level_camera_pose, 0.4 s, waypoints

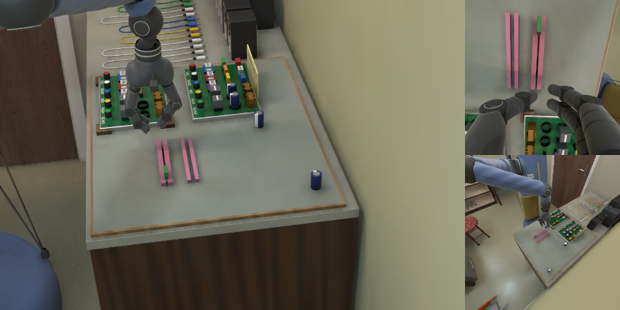R -218 1026 1548, -3 100 0, -99 -3 -16, 17, tips 0 -20 176, 15 19 178, -15 19 178. Base. Camera 1112, -2 59 81, 100 3 0
R445756637497600500401497484017t500500500i500500500m500500500 B500500500

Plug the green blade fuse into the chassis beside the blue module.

R453758607499600499401499484016t500501499
